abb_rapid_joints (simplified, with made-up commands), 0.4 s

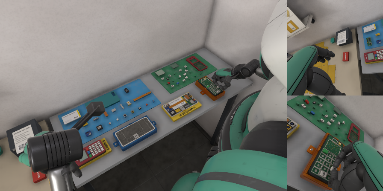R joints -48 16 34 121 31 -45 8, 222 -468 40, 0 0 -100, 91 -43 0, 0, tips 18 35 106, 19 56 108, 7 45 63, -10 43 56, -22 41 51. L joints 19 52 0 134 49 -99 34, 415 274 341, 0 0 -100, -100 0 0, 96, tips 15 12 123, 21 -106 124, 4 -106 125, -12 -107 122, -28 -104 102. Torso joints 342. Base. Camera 116 328 812, 39 -53 -75, -83 -55 -3
T_ROB_R: MoveAbsJ [-48.1,15.8,34.3,121.0,30.7,-45.0,8.5], v10, fine, tool0;
T_ROB_R: g_MoveTo 0.0;
T_ROB_R: Set_thumb [17.8,35.4,106.4];
T_ROB_R: Set_index [19.0,56.1,107.8];
T_ROB_R: Set_middle [6.6,44.7,62.6];
T_ROB_R: Set_ring [-9.6,42.9,55.8];
T_ROB_R: Set_little [-21.7,41.4,51.0];
T_ROB_L: MoveAbsJ [19.3,52.3,0.0,134.0,48.8,-98.8,33.8], v10, fine, tool0;
T_ROB_L: g_MoveTo 96.0;
T_ROB_L: Set_thumb [15.1,12.0,123.1];
T_ROB_L: Set_index [21.1,-105.7,124.2];
T_ROB_L: Set_middle [4.0,-106.2,125.3];
T_ROB_L: Set_ring [-12.5,-106.9,121.5];
T_ROB_L: Set_little [-28.1,-104.4,102.2];
Set_torso [341.7];
Set_base [0.0,0.0,0.0];

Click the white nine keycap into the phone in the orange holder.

T_ROB_R: MoveAbsJ [-48.4,15.3,34.4,120.8,30.6,-44.5,8.5], v20, fine, tool0;
T_ROB_R: Set_thumb [18.4,40.5,104.1];
T_ROB_R: Set_index [19.6,51.7,105.5];
T_ROB_R: Set_middle [6.6,44.8,62.6];
T_ROB_R: Set_ring [-9.8,43.2,55.6];
T_ROB_R: Set_little [-21.4,41.4,50.9];
Set_base [0.0,-0.1,0.0];
